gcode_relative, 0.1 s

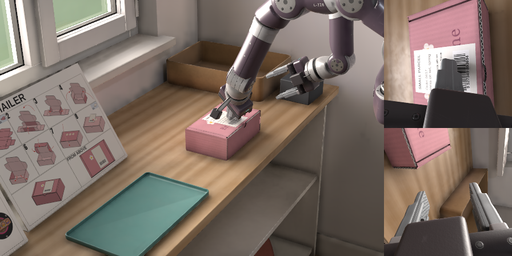R 477 -124 152, 87 -7 -50, 49 -3 87, 60. L 565 3 91, 35 -54 -76, -78 27 -56, 0. Base. Camera -131 1570 877, 42 -80 -44, -89 -46 -2

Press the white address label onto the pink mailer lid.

T1 G91 G1 X0.3 Y0.1 Z-0.1
T2 G91 G1 X0.3 Y0.6 Z-3.2
